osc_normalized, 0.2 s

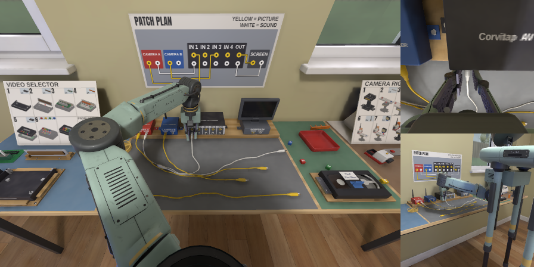R 810 41 47, 1 0 -100, 1 -100 0, 22. Base. Head 0 41. Camera 240 0 551, 76 0 -66, 0 -100 0

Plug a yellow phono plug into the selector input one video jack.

[-0.005, 0.001, 0.023, 0.000, 0.000, 0.000, 0.63, 0.000, 0.000, 0.000, 0.000, 0.000]
